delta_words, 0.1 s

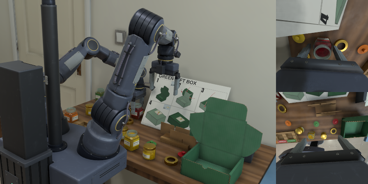R 126 395 1253, 0 100 0, 81 0 -58, 110. L 20 631 1609, 0 100 0, -52 0 -86, 78. Base. Camera 686, 1 31 95, 100 -4 0

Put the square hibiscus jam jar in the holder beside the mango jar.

R right 0 L down 8 tipaway 0 B500500500
